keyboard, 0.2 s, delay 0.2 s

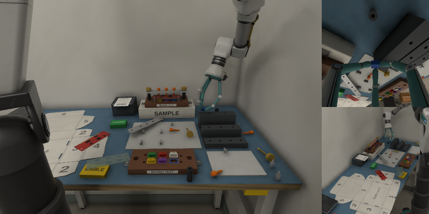R 182 354 770, -34 89 -29, 12 -26 -96, 16, tips 0 -18 199, 14 9 199, -8 4 197. Base. Camera 435, -2 41 91, 100 4 0

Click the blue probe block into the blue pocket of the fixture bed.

> a30 f6 s34 e2 x14 thumb 0 -1 0 index 0 2 0 middle -1 1 1
